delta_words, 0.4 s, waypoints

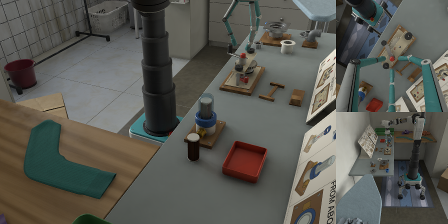R 232 409 991, 0 100 1, 93 0 -37, 44, tips 0 -28 199, 24 15 199, -25 15 199. Base. Camera 1377, -3 56 83, 100 5 0

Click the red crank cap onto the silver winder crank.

R up 23 tipaway 0 open 5t500497501i503501500m498501501 B500500500
